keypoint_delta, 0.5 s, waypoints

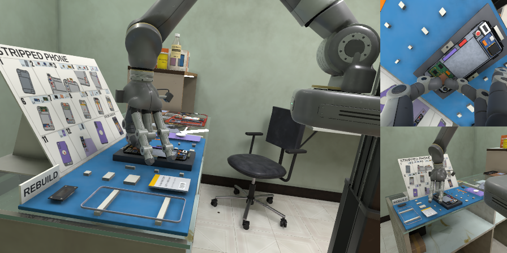R -124 202 621, 0 100 0, 62 0 -78, 4, tips 0 -16 157, 30 118 163, 0 12 159, -30 121 160. Base. Camera 240, 2 21 98, 100 -10 0

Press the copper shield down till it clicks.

R501514500496500504502500497t500501500i500505496m500501501r500503497 B500500500
